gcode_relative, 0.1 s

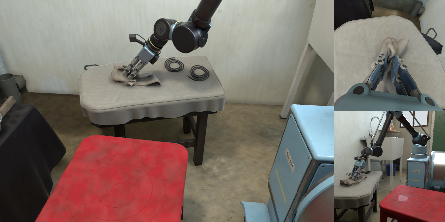R 652 754 524, 9 62 -78, 99 -15 0, 17. Camera -347 513 1084, 80 7 -60, 9 -100 0

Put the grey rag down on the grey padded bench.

G91 G1 X0.0 Y0.0 Z0.0 A0.0 B0.0 C0.0 S56.7
